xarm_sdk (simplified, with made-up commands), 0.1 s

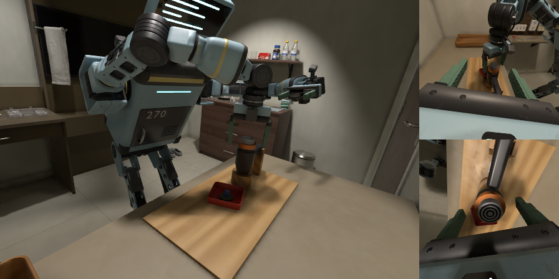R 534 43 167, 1 0 -100, 80 60 1, 101. L 567 244 314, 0 -98 -19, -99 3 -16, 84. Base. Camera 890 -497 375, -66 68 -32, 69 72 9
right.set_servo_cartesian([533.9, 43.2, 167.4, 179.7, 0.5, 126.5])
right.set_gripper_position(782)
left.set_servo_cartesian([566.5, 244.2, 314.4, -139.5, -75.6, -131.5])
left.set_gripper_position(648)
base.move(0.0, 0.0, 0.0)

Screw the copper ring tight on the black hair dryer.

right.set_servo_cartesian([531.8, 41.9, 202.3, 179.7, 0.5, 126.5])
right.set_gripper_position(849)
left.set_servo_cartesian([566.2, 244.1, 314.6, -139.5, -75.6, -131.5])
